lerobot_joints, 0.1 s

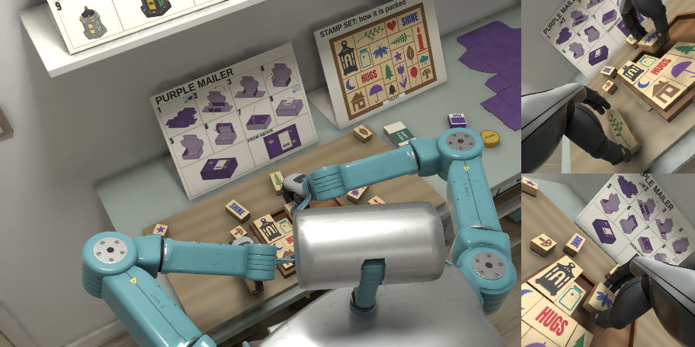R joints 100 34 -97 115 50 -76 81, 531 -92 75, 0 0 -100, 99 12 0, 43, tips 15 18 124, 21 75 125, 4 75 125. L joints 111 27 -110 136 51 -88 117, 418 82 67, -1 0 -100, -100 -6 1, 77, tips 15 -1 125, 21 -93 125, 4 -93 125. Torso joints 231. Base. Camera -226 267 1182, 61 -22 -76, -39 -92 -5
{"right_j1.pos": 100.5, "right_j2.pos": 34.3, "right_j3.pos": -96.6, "right_j4.pos": 114.7, "right_j5.pos": 49.6, "right_j6.pos": -75.6, "right_j7.pos": 80.7, "right_grip.pos": 44, "right_thumb_x.pos": 15.0, "right_thumb_y.pos": 17.5, "right_thumb_z.pos": 124.2, "right_index_x.pos": 21.1, "right_index_y.pos": 75.1, "right_index_z.pos": 125.1, "right_middle_x.pos": 4.1, "right_middle_y.pos": 75.3, "right_middle_z.pos": 125.3, "left_j1.pos": 111.3, "left_j2.pos": 26.7, "left_j3.pos": -110.1, "left_j4.pos": 135.6, "left_j5.pos": 51.5, "left_j6.pos": -88.4, "left_j7.pos": 117.2, "left_grip.pos": 80, "left_thumb_x.pos": 15.0, "left_thumb_y.pos": -0.8, "left_thumb_z.pos": 124.5, "left_index_x.pos": 21.4, "left_index_y.pos": -92.8, "left_index_z.pos": 125.5, "left_middle_x.pos": 4.2, "left_middle_y.pos": -92.9, "left_middle_z.pos": 125.2, "t1.pos": 230.8, "forward.pos": 0.0, "left.pos": 0.0, "turn_left.pos": 0.0}

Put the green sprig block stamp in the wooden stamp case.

{"right_j1.pos": 98.5, "right_j2.pos": 33.5, "right_j3.pos": -97.5, "right_j4.pos": 114.0, "right_j5.pos": 47.0, "right_j6.pos": -74.8, "right_j7.pos": 81.6, "right_grip.pos": 29, "right_thumb_x.pos": 15.3, "right_thumb_y.pos": 28.2, "right_thumb_z.pos": 122.5, "right_index_x.pos": 21.0, "right_index_y.pos": 68.4, "right_index_z.pos": 124.1, "right_middle_x.pos": 4.2, "right_middle_y.pos": 70.6, "right_middle_z.pos": 124.3, "left_j1.pos": 110.4, "left_j2.pos": 26.5, "left_j3.pos": -110.8, "left_j4.pos": 135.4, "left_j5.pos": 50.1, "left_j6.pos": -88.3, "left_j7.pos": 117.6, "left_grip.pos": 93, "left_thumb_x.pos": 15.1, "left_thumb_y.pos": 5.7, "left_thumb_z.pos": 124.5, "left_index_x.pos": 21.4, "left_index_y.pos": -98.6, "left_index_z.pos": 125.3, "left_middle_x.pos": 3.7, "left_middle_y.pos": -99.0, "left_middle_z.pos": 125.1, "t1.pos": 230.8, "forward.pos": 0.0, "left.pos": 0.0, "turn_left.pos": 0.0}
